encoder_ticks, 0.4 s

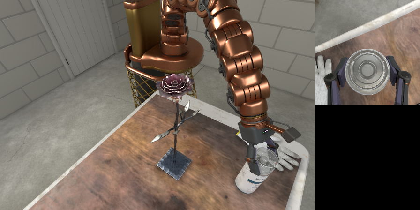R joints 64 17 -18 14 42 12 149, 667 -469 177, 53 -24 -82, -41 -91 0, 65. Torso joints 554. Camera 588 -819 662, -46 53 -71, 79 61 -6
2775,2243,1841,2207,2527,2184,3745,65,554

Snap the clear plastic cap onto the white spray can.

2774,2243,1841,2208,2528,2184,3743,82,554
